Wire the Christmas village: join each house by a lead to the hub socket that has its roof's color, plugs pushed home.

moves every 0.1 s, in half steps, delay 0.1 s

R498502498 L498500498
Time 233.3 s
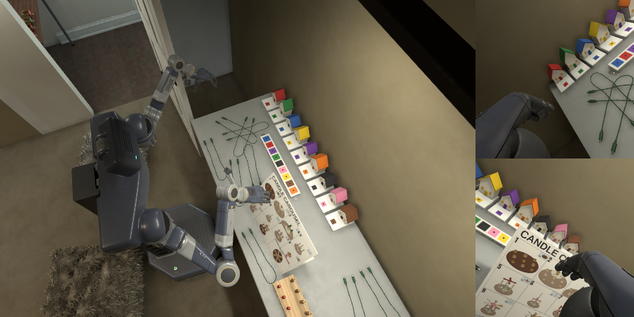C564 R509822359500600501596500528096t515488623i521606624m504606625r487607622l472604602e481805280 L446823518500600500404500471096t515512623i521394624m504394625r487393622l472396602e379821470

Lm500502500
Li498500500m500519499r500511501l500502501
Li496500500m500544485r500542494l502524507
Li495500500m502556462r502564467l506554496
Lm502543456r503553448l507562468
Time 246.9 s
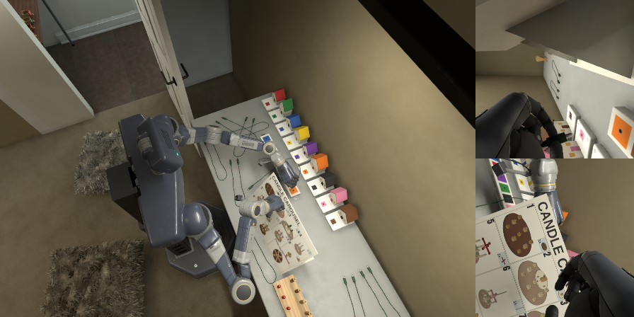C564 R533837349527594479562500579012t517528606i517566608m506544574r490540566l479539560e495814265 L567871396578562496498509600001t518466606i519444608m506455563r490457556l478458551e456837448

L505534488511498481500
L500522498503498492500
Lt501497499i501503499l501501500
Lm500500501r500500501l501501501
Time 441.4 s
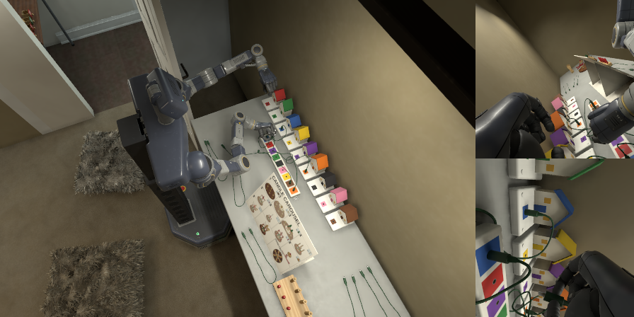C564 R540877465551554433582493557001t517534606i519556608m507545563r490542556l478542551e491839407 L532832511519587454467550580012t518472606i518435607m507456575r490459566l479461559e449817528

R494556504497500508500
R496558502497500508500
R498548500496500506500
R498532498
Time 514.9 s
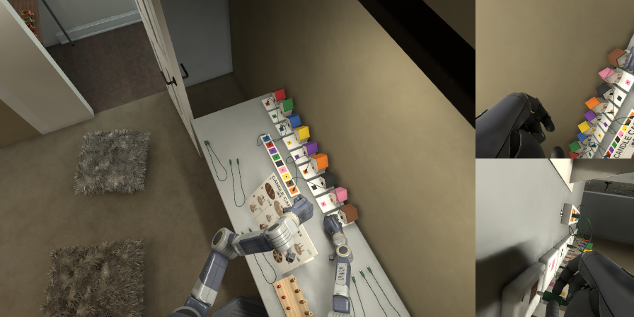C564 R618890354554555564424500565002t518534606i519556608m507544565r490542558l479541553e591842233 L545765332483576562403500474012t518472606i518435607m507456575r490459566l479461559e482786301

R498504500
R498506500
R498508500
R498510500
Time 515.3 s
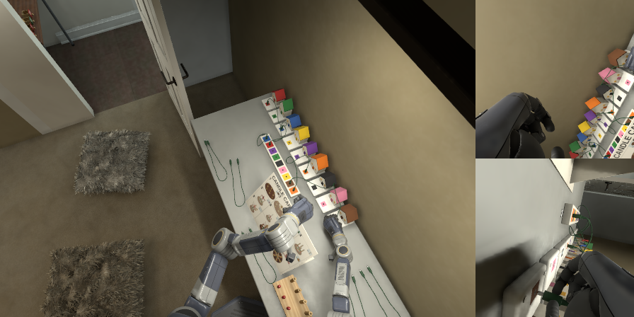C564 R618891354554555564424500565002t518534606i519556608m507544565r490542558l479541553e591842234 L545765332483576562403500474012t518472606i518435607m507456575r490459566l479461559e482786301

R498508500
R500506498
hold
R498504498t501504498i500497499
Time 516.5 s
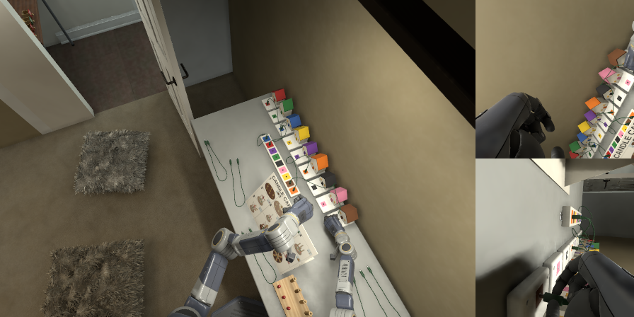C564 R617893353544569557424495565002t519534606i518557609m507545563r490543556l478542551e595838237 L545765332483576562403500474012t518472606i518435607m507456575r490459566l479461559e482786301

R498502496491498513500t499506498
Rt500507497i502493496
R498502498498500502500i502492496
Rt501508496i502491495
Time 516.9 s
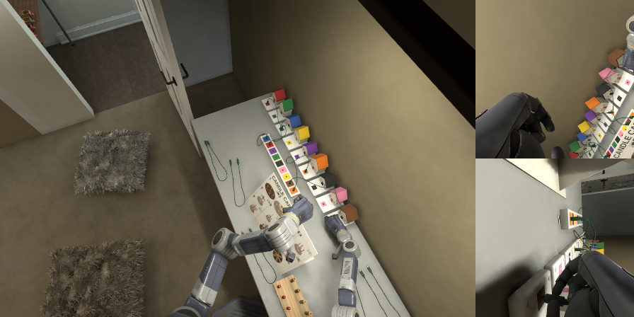C564 R617893353539574554424493564001t518535606i519557609m507545563r490543556l478542551e596836239 L544765332483576562403500474012t518472606i518435607m507456575r490459566l479461559e482786301

hold
Rt501510495i501489493
Rt502519489i503481487m500499502r500500501l501499501
R498502498502500498500t504527480i506474478
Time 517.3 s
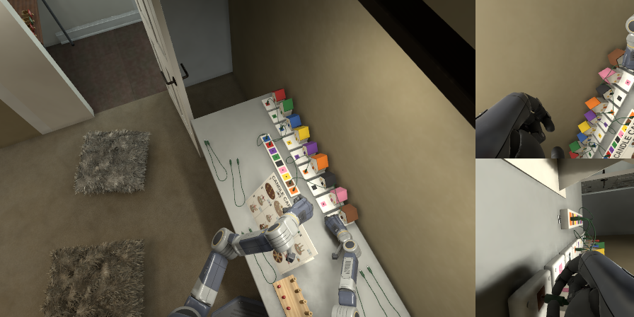C564 R617893353539575554424493564001t517535606i518557609m507545563r490543556l478542551e596836239 L545765332483576562403500474012t518472606i518435607m507456575r490459566l479461559e482786301

R498502498t504526482i506475480m499500500
Rt505528479i507473477m500501499r499500499l500501499
R498508498502500502500
R498512498t505528479i507472476m500500499
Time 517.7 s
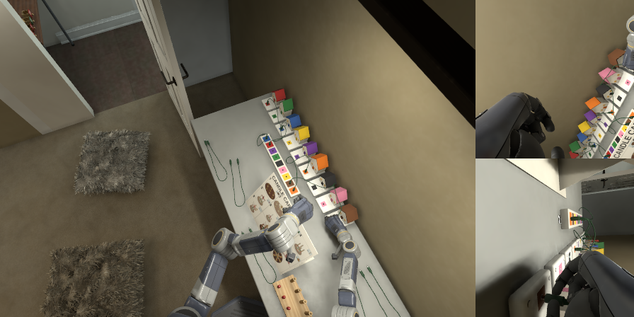C564 R617893353539574555424492565001t518535606i518557609m506545563r490543556l478542551e595836239 L544765332483576562403500474012t518472606i518435607m507456575r490459566l479461559e482786301

R498514496502500504500
R498518496502500504500
R498522496502500504500
R498524496
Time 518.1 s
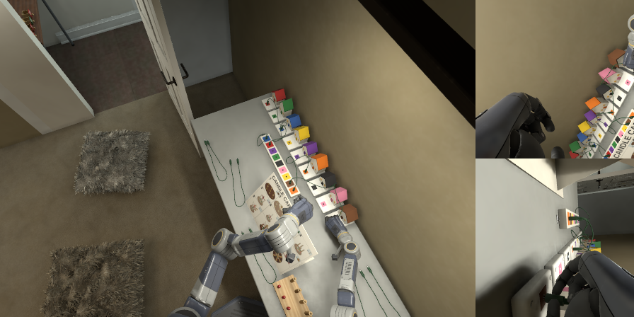C564 R617894353537573557424489564000t517536606i518558609m506545563r489543556l478542551e594837240 L544765332483576562403500474012t518472606i518435607m507456575r490459566l479461559e482786301

R496524496500500502500
R498522496500500502500
hold
hold
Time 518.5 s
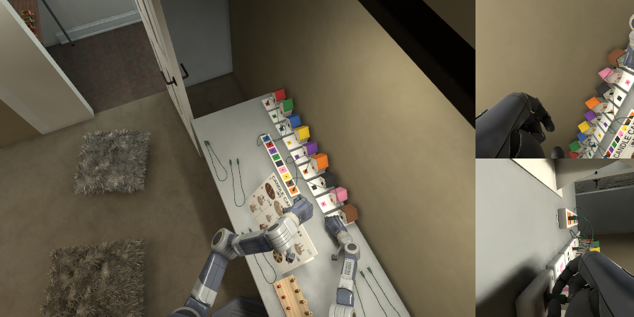C564 R617895353537573557425487564000t517537606i518558610m506545563r489543556l478542551e593837240 L544765332483576562404500474012t518472606i518435607m507456575r490459566l479461559e482786301

hold
R496512494t505527480
R496508494t504520487i505478483m500500502r500500502l500499501
R498506494t502506497i502494493m500499506r500499504l501498505
R498504494t501493501i500506497m500497509r501497507l501497506
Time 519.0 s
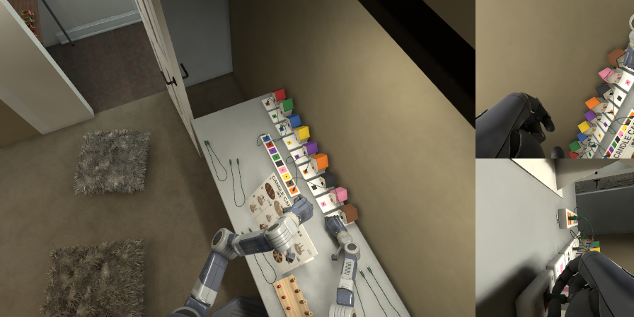C564 R617895353537574557425488564000t517537606i518558610m506545564r489543557l478542551e594837240 L544765332483576562404500474012t518472606i518435607m507456575r490459566l479461559e482786301

R495502492t501490502i499509498m500499508r501498508l501498507
R493494488t501488502i499509499m500498505r500499507e511500485
R489478481t500495500i499505500m500501504r500500505l500500502e520504468
R482464471i500501500m500501502r500500504l500500501e522508452
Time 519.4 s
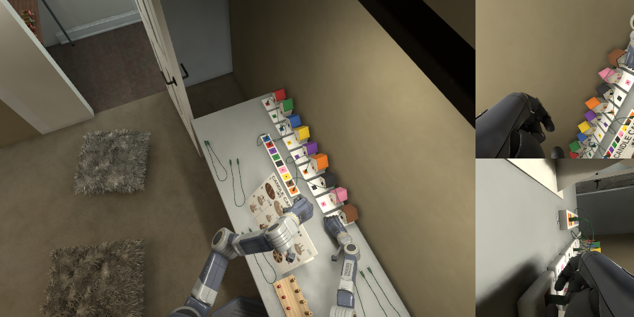C564 R616894351537574557425488564013t518527608i518567607m506542573r490540566l479539559e595838235 L545765332483576562403500474012t518472606i518435607m507456575r490459566l479461559e482786301

R473452460i500499501r500500501e521512438
R468446452r500500499e519510434
R468450452t500501500i500499500
R473458458
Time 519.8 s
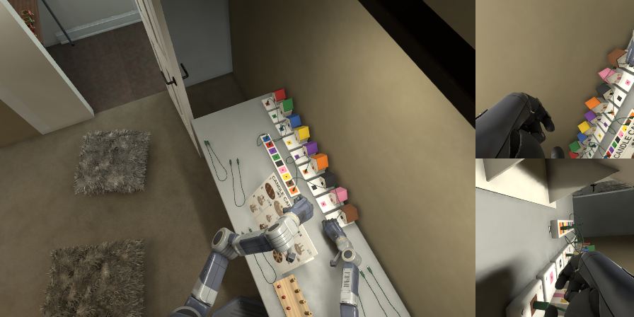C564 R610884342537573557424488564013t518527606i518567608m506543574r490540567l479539559e599841221 L545765332483576562403500474012t518472606i518435607m507456575r490459566l479461559e482786301

R480472471
R489484483
R493494492
hold
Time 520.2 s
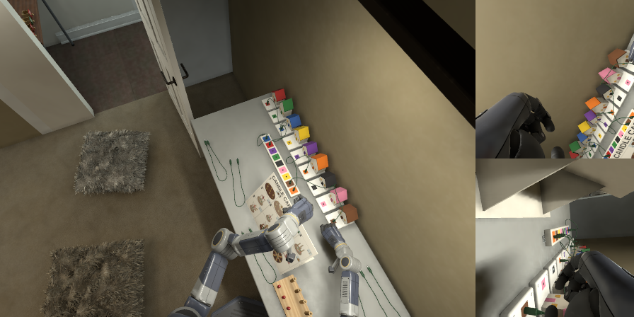C564 R607878336536574557424488564012t518528607i518566608m506543574r490540566l479539559e598843216 L544765332483576562404500474012t518472606i518435607m507456575r490459566l479461559e482786301

hold
hold
R499480492493504511500
R499456486484510525500i500499500
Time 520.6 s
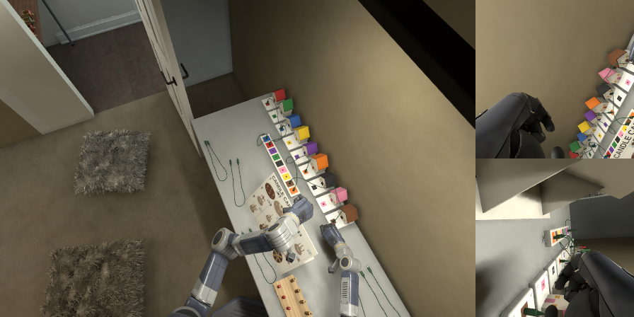C564 R607877336534576555425486565012t518528607i518566608m506543574r490540566l479539559e599842216 L545765332483576562403500474012t518472606i518435607m507456575r490459566l479461559e482786301

R499434484479516538500
R497424482475522546500e542458519
R493424485474526550500
R491428489476530552500
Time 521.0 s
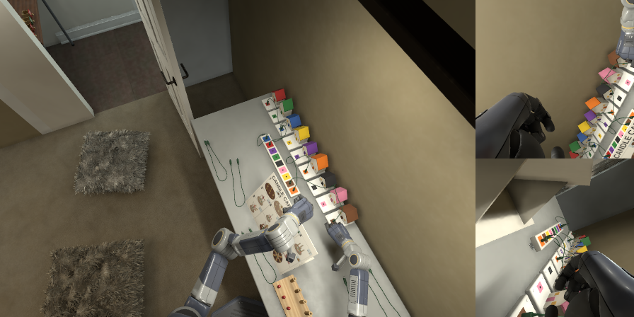C564 R605862332513592537443477579011t518528607i518565608m506543574r490540566l479539559e606835219 L545765332483576562403500474012t518472606i518435607m507456575r490459566l479461559e482786301

R485434493478534552500
R480442498480538548500
R474452502481542546500
R471460508485544543500e507488514
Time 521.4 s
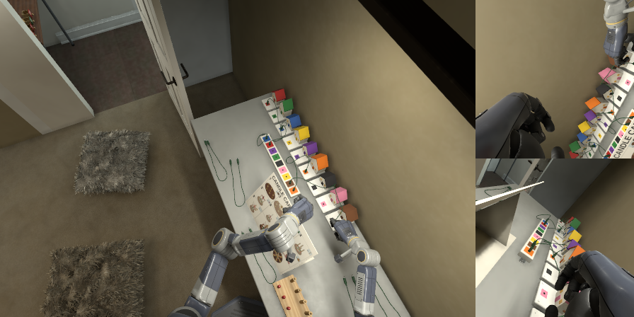C564 R601849331486596523477474594011t518528607i518565608m506543574r490540566l479539559e608831222 L545765332483576562403500474012t518472606i518435607m507456575r490459566l479461559e482786301

R463472517487546539500
R460482523487548535500
R452494530486548531500
R447506536486548529500
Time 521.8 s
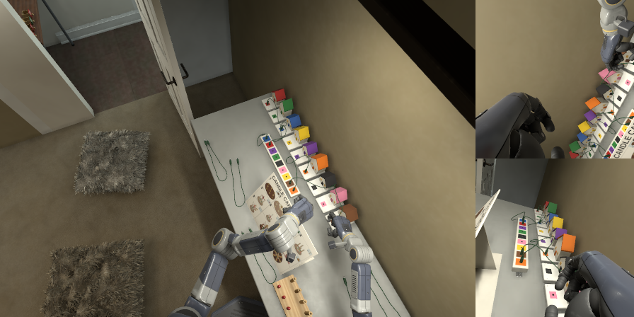C564 R592844336468592522516483597011t518528607i518565608m506543574r490540566l479539559e607831226 L545765332483576562403500474012t518472606i518435607m507456575r490459566l479461559e482786301

R443518542486546525500
R445524544485542519500
R455524538489534513500
R468518527493522509500
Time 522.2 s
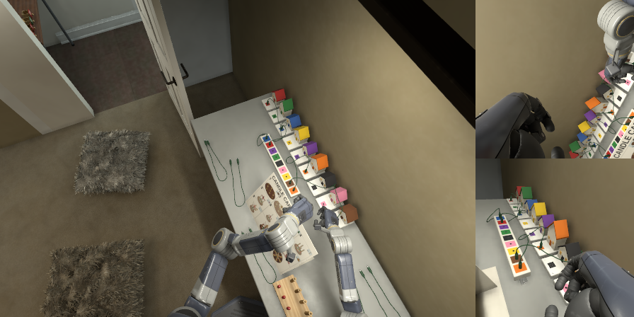C564 R580848346461589524547497588011t518528607i518565608m506543574r490540566l479539559e601832237 L544765332483576562404500474012t518472606i518435607m507456575r490459566l479461559e482786301

R483510511496512504500
R492504503
R498502498500500500500
hold
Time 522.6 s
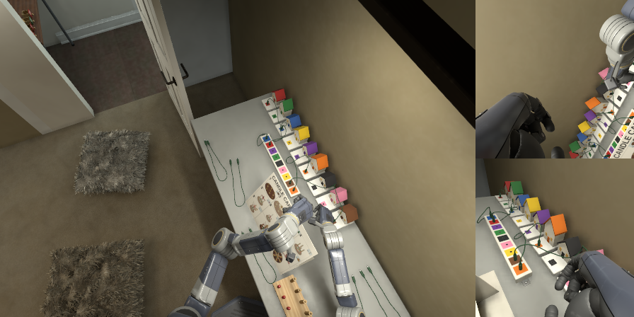C564 R578850348460588524551500586011t518528607i518565608m506543574r490540566l479539559e600832239 L545765332483576562403500474012t518472606i518435607m507456575r490459566l479461559e482786301

hold
B500500499
B500500493
B501501482
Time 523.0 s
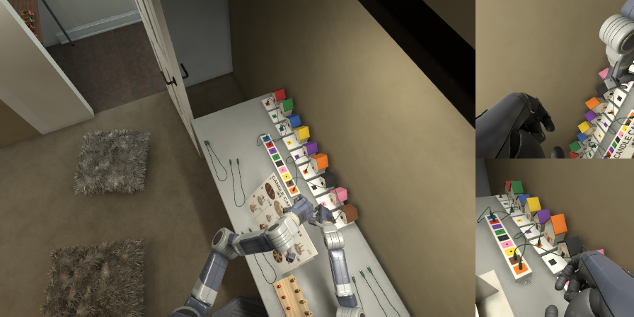C564 R579850347460588524552500586011t518528607i518565608m506543574r490540566l479539559e600832238 L545765332483576562403500475012t518472606i518435607m507456575r490459566l479461559e483786301

B502502468
B502502455
B502502445
B502503437
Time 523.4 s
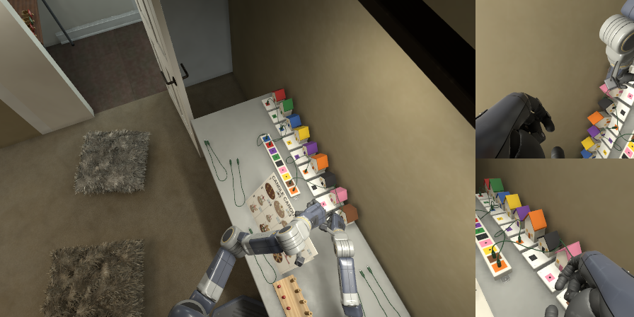C564 R597850337464588529562500578011t518528607i518565608m506543574r490540566l479539559e604832226 L561765326491576564401500487012t518472606i518435607m507456575r490459566l479461559e495786303

B503503431
B503503427
B503503426
B503504427
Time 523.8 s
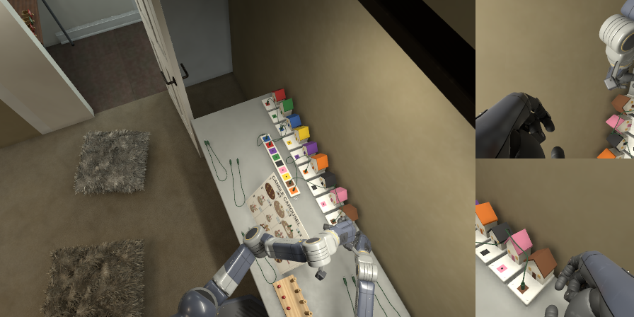C564 R623850313471588537578500563011t518528607i518565608m506543574r490540566l479539559e606832203 L586765310506576564400500509012t518472606i518435607m507456575r490459566l479461559e517786303

B504503431
B503503437
B502502445
B502502455
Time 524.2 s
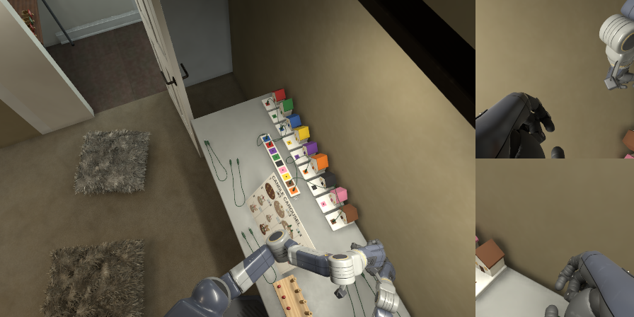C564 R642850288478588542588500547011t518528607i518565608m506543574r490540566l479539559e603832184 L605765292518576562404500528012t518472606i518435607m507456575r490459566l479461559e536786298

B502502467
B501501480
B500500492
hold
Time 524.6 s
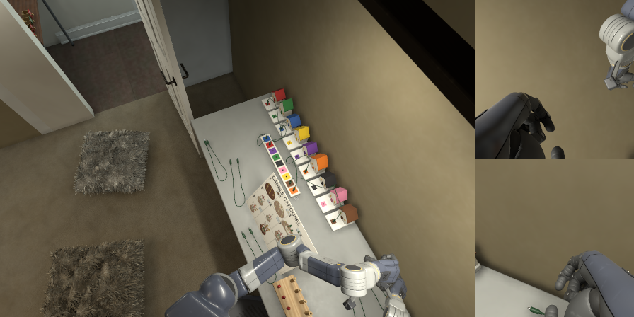C564 R647850278481588543591500540011t518528607i518565608m506543574r490540566l479539559e602832177 L610765285522576561406500535012t518472606i518435607m507456575r490459566l479461559e542786296

hold
hold
hold
R500526496
R501556492
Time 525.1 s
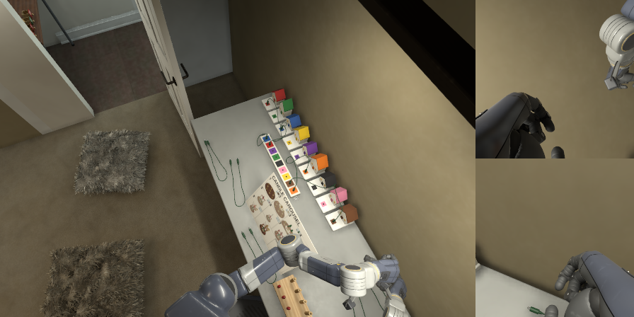C564 R647850278481588543591499541011t518528607i518565608m506543574r490540566l479539559e601833177 L610765285522576561406500535012t518472606i518435607m507456575r490459566l479461559e542786296

R503580488
R505594486
R501598490500502500500e476522496
R498592498e482516501
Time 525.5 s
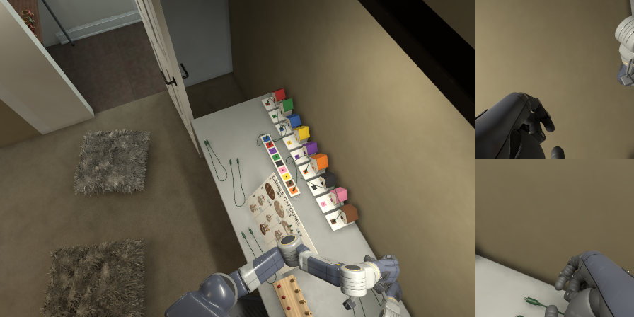C564 R648869275481588543591500540011t518528607i518565608m506543574r490540566l479539559e594839175 L610765285522576561406500535012t518472606i518435607m507456575r490459566l479461559e542786296

R496570504
R493548509
R494524506
hold
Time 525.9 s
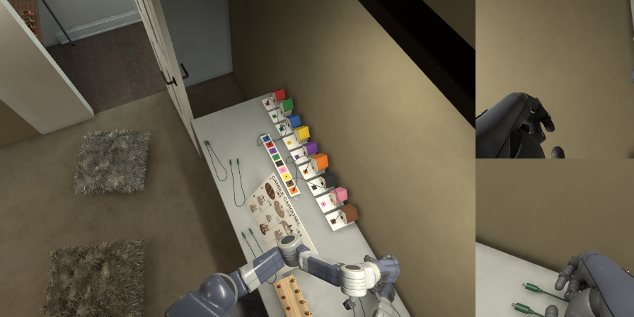C564 R648882277481588543592500540011t518528607i518565608m506543574r490540566l479539559e592842176 L610765285522576561406500535012t518472606i518435607m507456575r490459566l479461559e542786296

hold
hold
R493518511
R490538521
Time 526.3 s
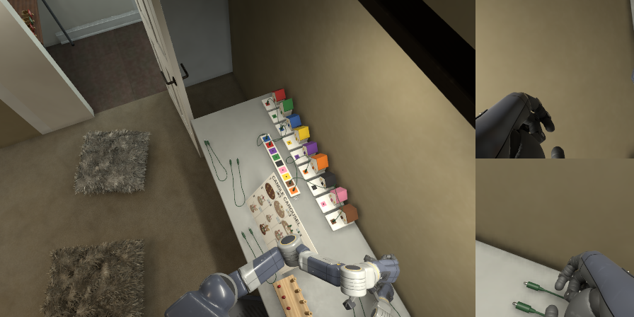C564 R648884277482588543592500540011t518528607i518565608m506543574r490540566l479539559e592842177 L610765285522576561406500535012t518472606i518435607m507456575r490459566l479461559e542786296

R484556531500498500500
R483566535
R483566533500498500500
R486556527
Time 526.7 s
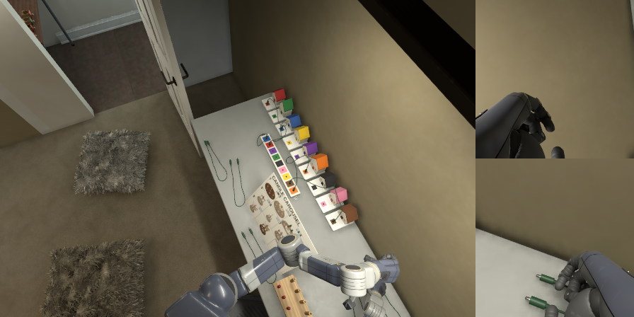C564 R645897285480588543591500541011t518528607i518565608m506543574r490540566l479539559e591842184 L610765285522576561406500535012t518472606i518435607m507456575r490459566l479461559e542786296

R489540519
R493526513
R496512506
R498504500
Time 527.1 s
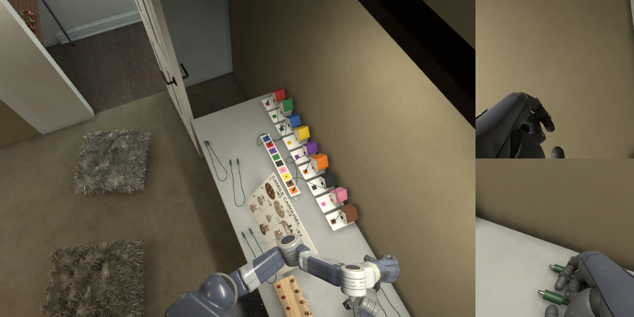C564 R644903288481588543591500541011t518528606i518565608m506543574r490540566l479539559e590842188 L610765285522576561406500535012t518472606i518435607m507456575r490459566l479461559e542786296

R498502498
hold
hold
Rt499500500
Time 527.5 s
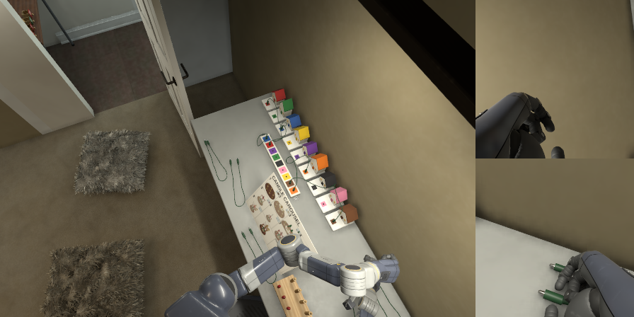C564 R644903288481588543591500541011t518528606i518565608m506543574r490540566l479539559e590842188 L610765285522576561406500535012t518472606i518435607m507456575r490459566l479461559e542786296

R498504500
hold
hold
hold
Rt499501500
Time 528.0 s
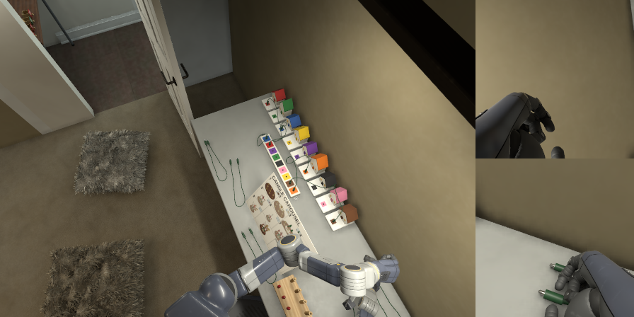C564 R644903288481588543591500541011t518528606i518565608m506543574r490540566l479539559e590842189 L610765285522576561406500535012t518472606i518435607m507456575r490459566l479461559e542786296

Rt499505500i500495500
R498506498t500505500
hold
Ri501495500
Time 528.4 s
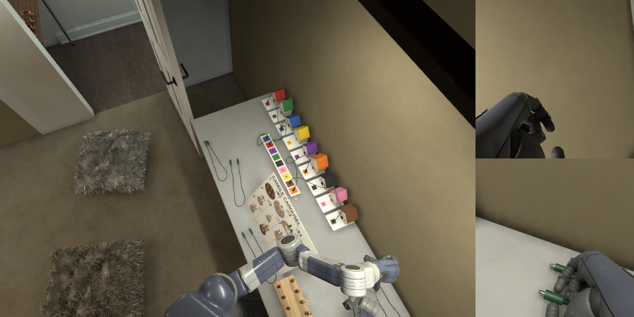C564 R644903288481588543591500541005t518533606i518561607m506543574r490540566l479539559e590842188 L610765285522576561406500535012t518472606i518435607m507456575r490459566l479461559e542786296

hold
Rt499502500i500496500
R498506500t500499500i499500500
Rt500501499i500498499m500500499r500500499
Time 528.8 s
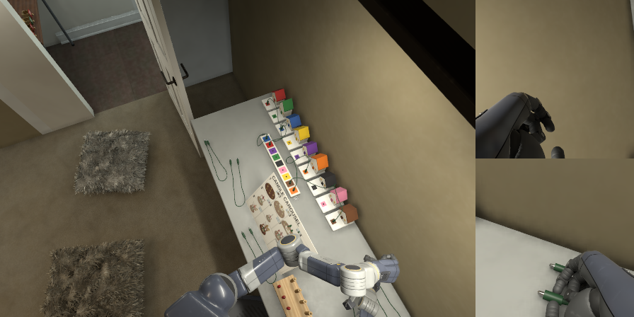C564 R644903288481588543591500541003t518533606i518558607m506543574r490540566l479539559e590842189 L610765285522576561406500535012t518472606i518435607m507456575r490459566l479461559e542786296

R498508498t500504498i501496498m500500497r500500497l501500498
Rt500505498i501495498
Ri501495498m500500497r500500497l501501497
Rt500506498i501494498m500500497r500500497l501500497
Rm500500497r500500497
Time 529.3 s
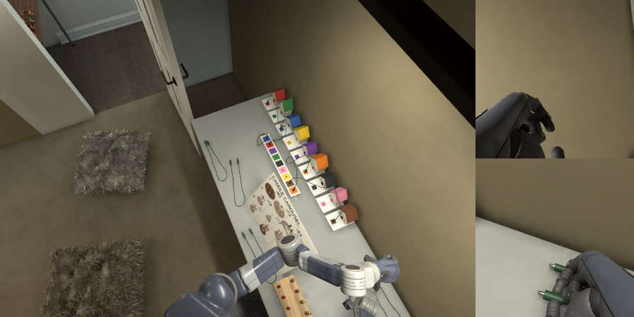C564 R644904288481588543591500541001t518535605i519557607m506543571r490540563l479539557e590842189 L610765285522576561406500535012t518472606i518435607m507456575r490459566l479461559e542786296

Rm500500497r500500497l500500498
Rm500500497r500500497l500500498
hold
Rm500500497r500501497l500501498
R500486494t500508496i501492496m500500497l500501498 L485510511504500498500
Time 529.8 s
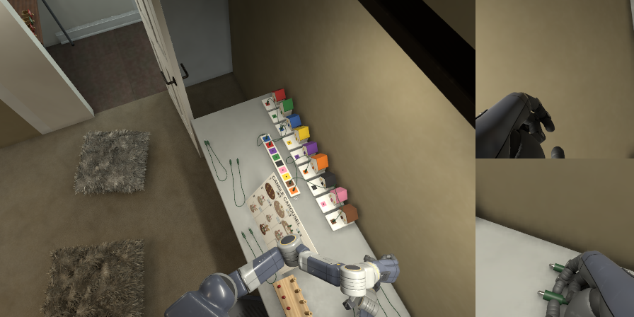C564 R644904288481588543591500541000t518535605i519557607m506544566r491540559l479539554e590842189 L610765285522576561406500535012t518472606i518435607m507456575r490459566l479461559e542786296

R503456484t500509496i501491496 L464524527512498497500
R510418475500498496500t501508497m500501498r499501499l500501499 L439540543518498497500
R514392467500498494500t501505498i501495498r499501499l500501499 L420552552520498494500
R513378463499496492500t501506497i501494497e519486458 L410560555520498494500
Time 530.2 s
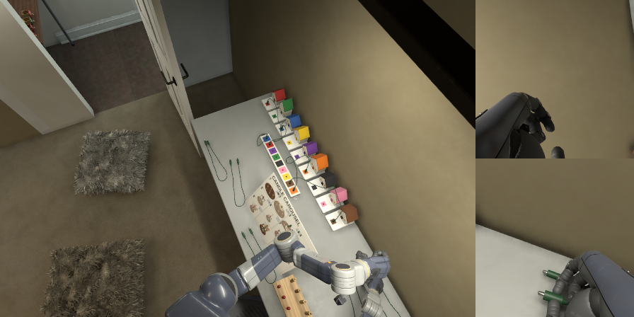C564 R646891283482589543591499542000t518535606i519556607m506544563r490541557l479541552e590843181 L602771292524569568406499534012t518472606i518435607m507456575r490459566l479461559e534796305

R511374465499494492500t501507497i502493497r500501499l500501499e527478462 L408564553516498497500
R510372467499494490500t501508496i502492496r500502499e530474470 L407568549510498497500
R508374467501494488500t501509496i502491495e530472476 L405568545506498500500
R506372469501492486500t501510495e532466477 L403568540500500502500
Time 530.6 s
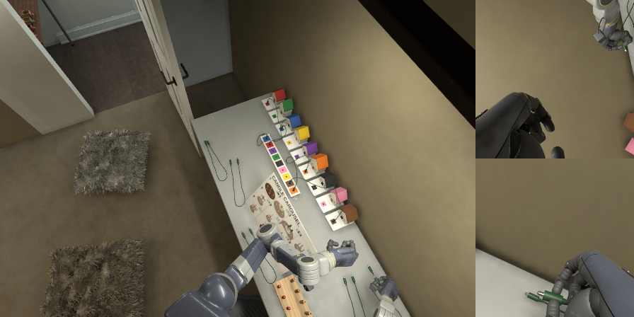C564 R648863276487590542589492545001t518535606i520556608m506545563r490543556l478542551e595839174 L582784304525561575405499533012t518472606i518435607m507456575r490459566l479461559e517814314

R504370472501490484500t501511495i501490494e537460481 L402570536496500502500
R502370474503490482500e539456485 L402570532490500503500
R500372476503488482500e539452485 L400570526486500505500
R494372478504486478500e537450487 L403568521482500505500e402560479
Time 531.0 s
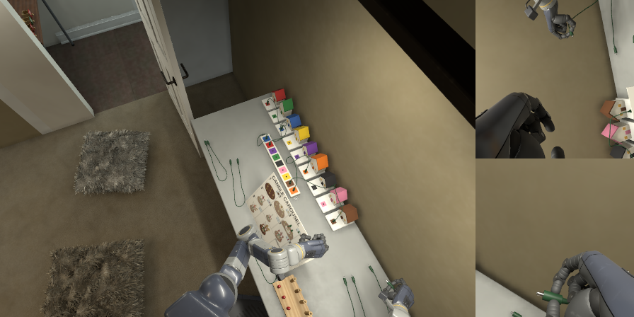C564 R650835269496590543584480550001t518535606i522556608m506545563r490543556l478542551e602830169 L561799312525565572406499533012t518472606i518435607m507456575r490459566l479461559e496833313

R490374481508484473500t501508496i498493496e533450487 L407566517481500508500e388544484
R483376489512480469500t502505498i498495498e527456488 L423556512483500507500e401526486
R476380498515476465500e521464490 L442542506484500505500e427514488
R472384504519474462500e517468493 L468526502488500503500e458504495
